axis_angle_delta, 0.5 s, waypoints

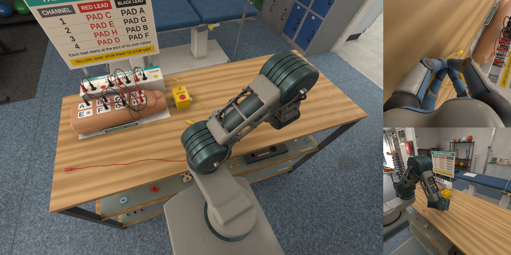R 437 -94 851, 43 67 -60, 83 -2 56, 4, tips 0 -11 160, 11 0 160, 0 12 159, -11 0 160. Base. Head -18 56. Camera 8 141 1526, 53 -17 -83, -31 -95 0

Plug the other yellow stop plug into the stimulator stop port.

position: 5.9 4.4 2.4; rotation: -0.04 -0.02 -1.00 5.7; gripper: 3.5; thumb: 0.0 -1.6 -0.3; index: 1.6 0.0 -0.2; middle: 0.0 1.5 -0.1; ring: -1.6 0.0 -0.2
head: 0.1 0.0
